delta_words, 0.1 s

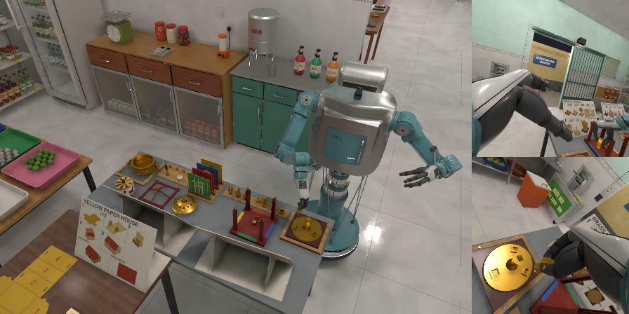R 307 1214 1088, 0 100 0, -2 0 -100, 11, tips 15 32 124, 20 58 125, 4 58 125. L 693 975 1018, -91 39 11, 28 41 87, 96, tips 15 12 123, 21 -106 124, 4 -106 125. Base. Camera 1404, 0 64 77, 100 1 0

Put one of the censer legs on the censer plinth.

R right 21 up 2 near 31 cw 19 close 11t502515495i500489496m500495498 L right 0
